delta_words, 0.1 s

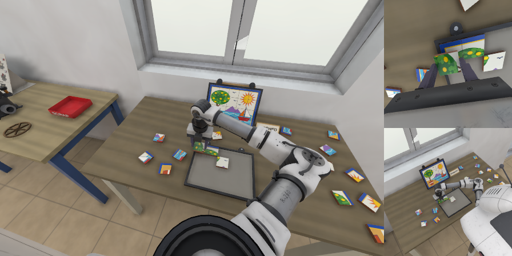R 36 574 451, 0 100 1, 97 0 -25, 54. Base. Camera 633, 0 71 70, 100 0 0

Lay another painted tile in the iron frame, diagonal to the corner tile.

R right 11 near 12 cw 18 close 9 B500500500
